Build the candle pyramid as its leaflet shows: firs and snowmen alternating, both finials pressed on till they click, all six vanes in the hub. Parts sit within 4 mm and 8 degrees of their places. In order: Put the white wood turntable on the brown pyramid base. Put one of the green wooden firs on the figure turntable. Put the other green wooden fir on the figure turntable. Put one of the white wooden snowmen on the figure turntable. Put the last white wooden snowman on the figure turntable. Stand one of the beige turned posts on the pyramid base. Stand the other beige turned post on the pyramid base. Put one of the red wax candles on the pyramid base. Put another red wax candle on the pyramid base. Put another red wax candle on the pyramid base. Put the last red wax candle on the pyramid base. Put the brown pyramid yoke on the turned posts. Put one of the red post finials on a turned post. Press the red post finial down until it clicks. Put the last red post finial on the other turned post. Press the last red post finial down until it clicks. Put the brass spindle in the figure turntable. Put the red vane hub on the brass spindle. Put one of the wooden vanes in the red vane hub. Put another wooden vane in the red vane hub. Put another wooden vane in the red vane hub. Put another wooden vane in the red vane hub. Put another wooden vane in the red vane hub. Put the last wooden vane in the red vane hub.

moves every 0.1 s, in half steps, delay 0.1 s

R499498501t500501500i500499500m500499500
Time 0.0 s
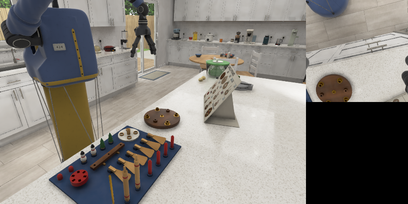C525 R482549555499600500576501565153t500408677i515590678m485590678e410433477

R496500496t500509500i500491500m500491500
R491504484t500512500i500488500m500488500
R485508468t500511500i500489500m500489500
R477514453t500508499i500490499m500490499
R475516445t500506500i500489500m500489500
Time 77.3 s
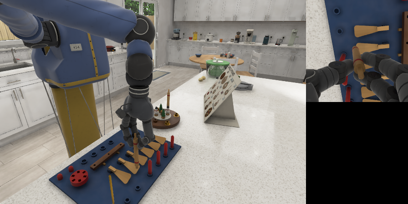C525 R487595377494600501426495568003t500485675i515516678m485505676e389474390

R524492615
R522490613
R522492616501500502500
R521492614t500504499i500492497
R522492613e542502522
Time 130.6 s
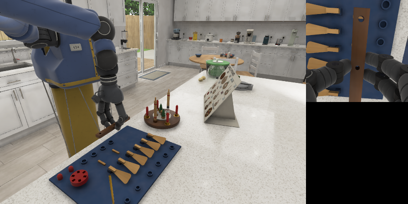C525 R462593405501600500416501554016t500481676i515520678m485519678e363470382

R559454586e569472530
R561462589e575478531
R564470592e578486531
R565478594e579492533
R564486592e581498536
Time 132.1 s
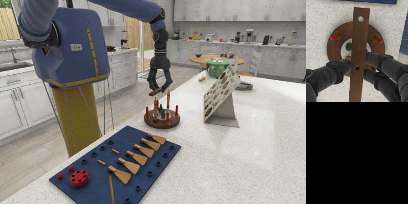C525 R511583473499600501416499554016t500481676i515520678m485519678e424464417

R506516513
hold
R499500503
hold
hold
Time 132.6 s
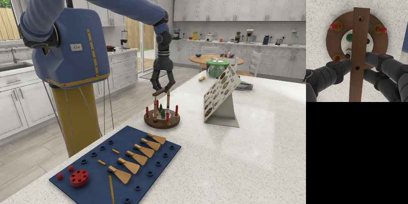C525 R512585475500600501416499554016t500481676i515520678m485519678e425466418

hold
R500502500501500502500
R500508500503500505500
R500510500503500505500
R501510502503500505500
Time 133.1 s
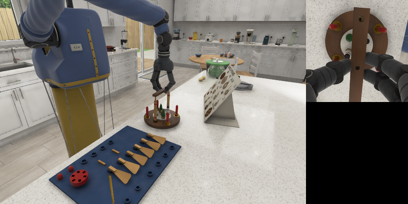C525 R513587475498600502416497554016t500481676i515520678m485519678e426468418

R499508503
R501508504
hold
hold
R499496503
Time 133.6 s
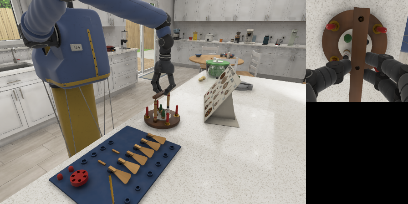C525 R513589475496600504416495554016t500481676i515520678m485519678e427469418

hold
R499498503
R499506503
R499516503
R499520503
R501518504
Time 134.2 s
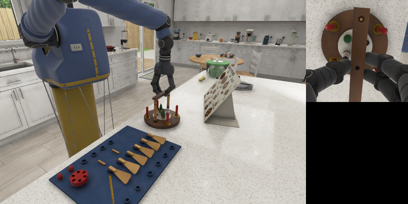C525 R513592475496600504416495554016t500481676i515520678m485519678e427471417

R501510504
hold
Rt500517493m500483493
hold
Rt500513495i500488496m500487495
Rt500505499i500496499m500496499
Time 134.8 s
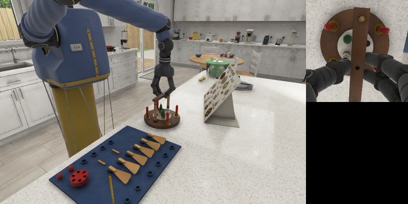C525 R513593475496600504416495554017t500480676i515520678m485519678e428472417

Rt500499500i500501500m500501500
Rt500498500i500502500m500502500
R499500503t500497500i500503500m500503500
Rt500496500i500504500m500504500
Rt500494500i500505500m500505500
hold
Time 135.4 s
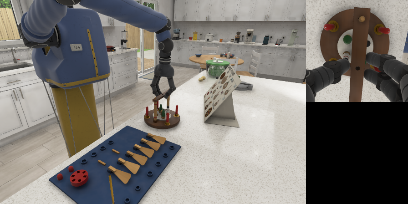C525 R513593475496600504416495554027t500475677i515524678m485524678e428472417

Ri500502500
hold
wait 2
R499486503e501490504
R499472503
R493450497
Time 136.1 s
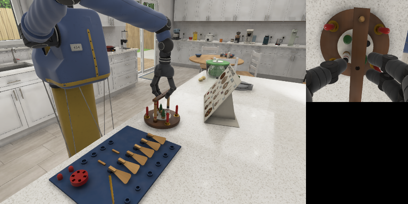C525 R513593475496600504416495554032t500472677i515526678m485526678e427471417

R483436485500498500500t500504500i500496500m500495500e473452499
R461438461500496500500t500505500i500495500e451444485
R440458442498494501500m500495500e434460465
R427488426499492503500t500503499m500497499e430486449
R427510422499492503500t500508497i500494498m500493498e430500444
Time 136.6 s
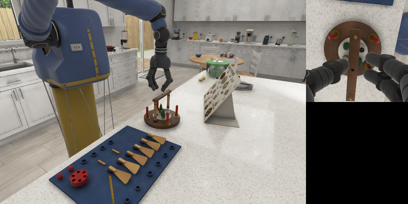C525 R503580465496600503414496551023t500477676i515522678m485522678e413459411

R429526422499492503500t500502499i500498499m500498499
R428532424498492501500t500505499i500496499m500496499
R429530425498492501500t500496502i500502501m500503501
R427532426498492501500t500497502e431514453
R427532426498492501500e432514457
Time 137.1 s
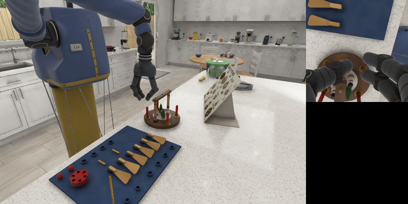C525 R484587444495600502411495544016t500480676i515519677m485519677e394462397

R426532425498492501500e428516460
R428532424498492501500e427520461
R428532424498492501500e428520462
R428530424498492501500e427522465
R427530426498492501500e427522468
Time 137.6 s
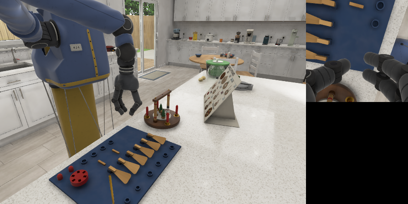C525 R465596423495600502408495538020t500478677i515520678m485521678e374466387

R427532426498492501500e426524471
R428530424498492501500e429522474
R428532424498492501500e427524475
R426532425498492501500e426524478
R426532425498492501500e429524481
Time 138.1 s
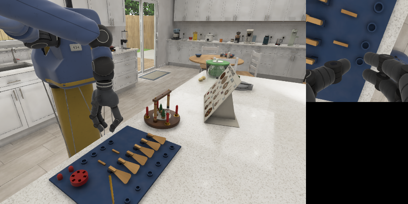C525 R446605403494600501405494531020t500478677i515520678m485521678e354471380

R429530425498492501500e424544477
R429530425497492502500e416562473
R427532426497492502500e420552480
R432532430498494501500e434532489
R443528442498494501500e449524494
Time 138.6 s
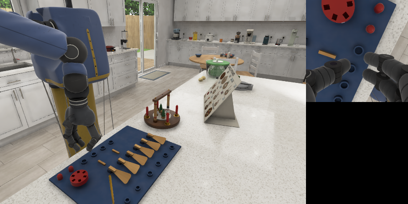C525 R428614383494600500403494524020t500478677i515520678m485521678e334481375

R464526466e472520495
R485522486
R497512499
R499502503
hold
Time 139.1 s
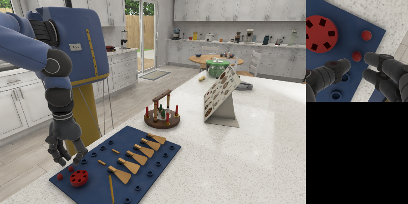C525 R421620376493600500403493522020t500478677i515520678m485521678e330484375

hold
hold
hold
R502496503
hold
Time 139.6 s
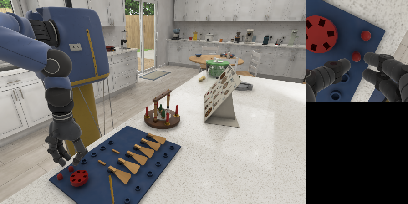C525 R421620376493600499403493522020t500478677i515520678m485521678e330484375

R502496503
hold
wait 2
R499508503
R499520506e501528494
R499526506e497538492
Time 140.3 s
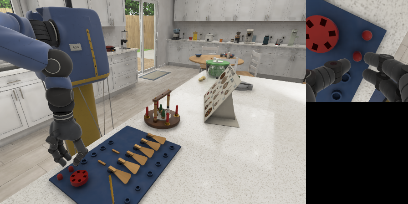C525 R421621376493600499403493522020t500478677i515520678m485521678e331486374

R499524503e497540492
R501512502e499524496
Re501514497
hold
hold
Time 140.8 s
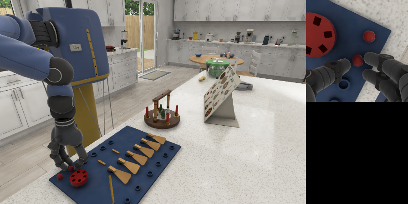C525 R421626376493600500403493522020t500478677i515520678m485521678e330491373

R499500503t500505500i500497500m500496500
R499504503i500496500
Rt500505500i500496500m500495500
Rt500505500i500496500m500495500
Rt500501500i500501500m500496500
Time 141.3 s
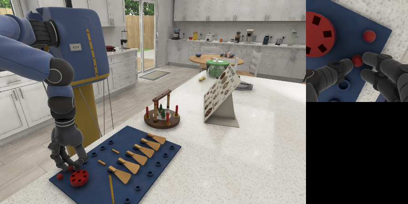C525 R422626376493600499403493522012t500482677i515518678m485516678e330491373

Ri500501500m500495500
Rt500499499m500495500
Rm500495500
Rm500495500
Rt500503499i500497499m500499499
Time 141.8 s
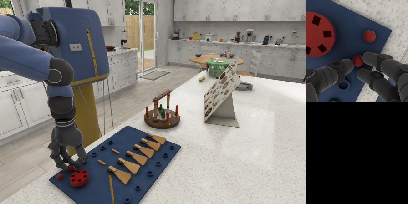C525 R421626376493600499403493522010t500482676i515519678m485510678e330491373

Rt500508498i500494498m500497498
R499496503t500512496i500491497m500495497
R499490503i500491497
R499484503i500489496m500496498
R499474503i500488496m500497499
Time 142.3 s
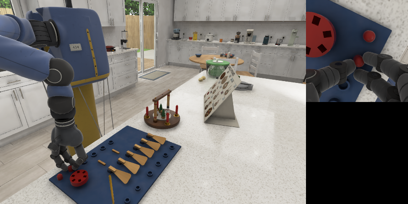C525 R421626376493600499403494522002t500487675i515519678m485504675e330491373

R499468503
R501470504
R501480504
R499490503
hold
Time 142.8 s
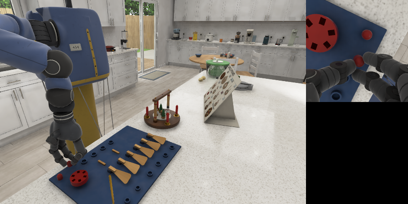C525 R422620376493600499403494522001t500487675i515519678m485502675e329489374

hold
hold
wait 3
R498496504
hold
hold
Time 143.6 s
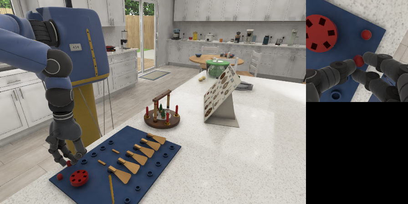C525 R421620376493600499403493522001t500487675i515519678m485502675e328489374

hold
R508494512
R518488522498502501500
R535480539498504501500
R548472555499504503500e554482504
R561466570499506503500e568476507
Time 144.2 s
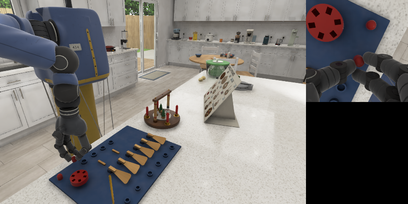C525 R427617383492600499403493524001t500487675i515519678m485502675e336486374

R568460577499506503500e576478508
R570460580501506502500e578480511
R570460580501506502500
R569462581501506502500
R570460580501506502500i500487495e582476521
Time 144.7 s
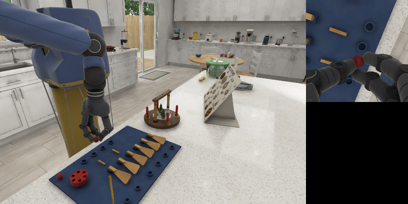C525 R445607403491600499405491529001t500487675i515519678m485502675e356480378

R570462580501508502500e589450533
R570460580498508501500e591448539
R567460580499506503500e584466537
R567460580501506502500e579484533
R569460579501506502500e577478537
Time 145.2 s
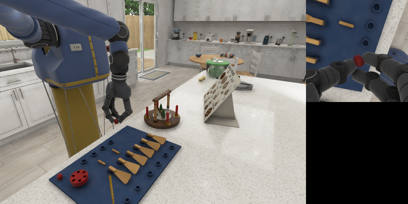C525 R463598423488599499407490535001t500487675i515518678m485502675e380469387

R567462580501506502500e581454554
R569460581501506502500e580452559
R570458580500508500500e575470553
R570460580500508500500e572486548
R569462579501506502500e570490549
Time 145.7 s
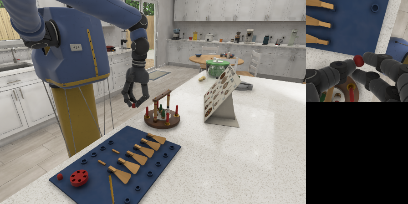C525 R481588443487599500410488541001t500487675i515518678m485502675e400460402

R567462580501506502500e570472563
R569462579501506502500e570458576
R569460581500506500500e568468574
R569460581500506500500e564486565
R567462580501508502500
